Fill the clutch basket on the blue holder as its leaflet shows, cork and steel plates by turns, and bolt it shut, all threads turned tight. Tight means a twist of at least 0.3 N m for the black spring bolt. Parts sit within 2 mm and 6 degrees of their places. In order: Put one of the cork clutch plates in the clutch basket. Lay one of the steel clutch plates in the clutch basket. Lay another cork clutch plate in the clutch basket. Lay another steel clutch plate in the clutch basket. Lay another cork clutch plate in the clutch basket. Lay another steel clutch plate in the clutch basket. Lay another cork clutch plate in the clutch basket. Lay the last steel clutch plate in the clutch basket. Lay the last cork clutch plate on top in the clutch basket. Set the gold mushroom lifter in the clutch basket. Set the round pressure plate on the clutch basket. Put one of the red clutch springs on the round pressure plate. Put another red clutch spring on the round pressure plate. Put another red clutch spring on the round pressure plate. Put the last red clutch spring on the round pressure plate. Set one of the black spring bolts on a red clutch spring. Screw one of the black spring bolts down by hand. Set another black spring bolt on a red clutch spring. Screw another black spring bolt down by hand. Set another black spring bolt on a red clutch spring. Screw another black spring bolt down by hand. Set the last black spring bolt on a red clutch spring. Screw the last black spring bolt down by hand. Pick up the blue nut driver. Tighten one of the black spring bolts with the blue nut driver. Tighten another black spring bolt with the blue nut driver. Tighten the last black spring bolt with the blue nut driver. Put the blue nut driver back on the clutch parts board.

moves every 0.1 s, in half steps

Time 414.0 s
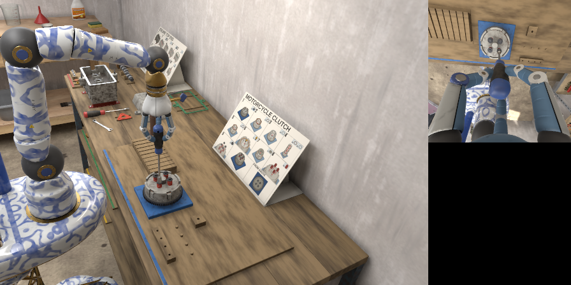C534 R465654483500600500506500400026t500479646i521507646m485514646e391577451

R500498500500530500500t501514493i472501488m509477490
R500498500500524500500
Rt501514494i473503489m509476490
Rt501515493i478499490
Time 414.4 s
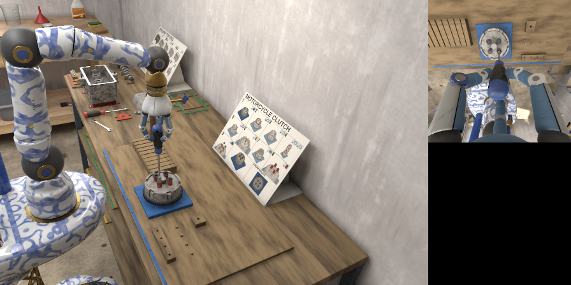C534 R465654483500600500493500400026t500478646i517510646m483513646e391577451

hold
R498500500500504500500t501515493m512477489
R498500500500516500500t501515493
R498498500500526500500t501515493i478499490
R500498500500522500500t501515493i478500490
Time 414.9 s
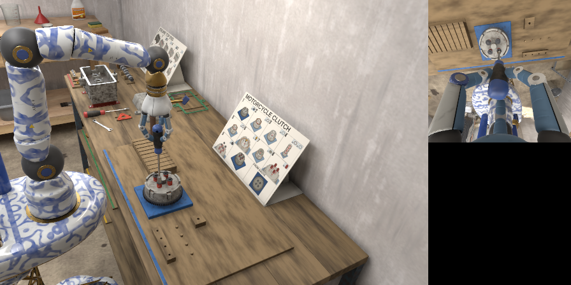C534 R465654483500600500485500401026t500478646i518509646m483513646e391577451

hold
hold
R498500500500514500500t501515493
R498500500500524500500t501515493
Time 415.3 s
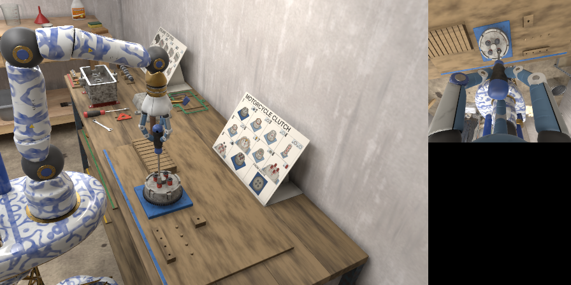C534 R465654483500600500477500403026t500478646i518508646m485514646e391577451

R500498500500520500500t501515493i476502490
Rt501515493
Rt501515493
Rt501515493
Rt500497500i498503499m499495498
Rt500496500i504502499m496502499
